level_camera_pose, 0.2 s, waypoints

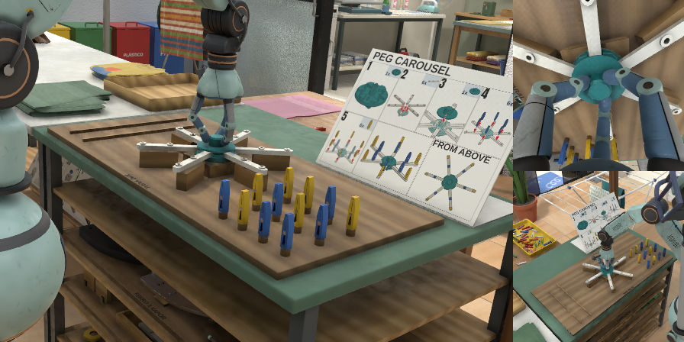R -54 380 1307, -1 100 1, 100 1 -1, 26, tips 0 -20 145, 22 2 144, -11 17 145. Base. Camera 1302, 3 32 95, 100 -8 0
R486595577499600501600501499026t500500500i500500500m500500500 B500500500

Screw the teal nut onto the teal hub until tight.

R487595577500600502600500497011t500530482i457498474m523463471
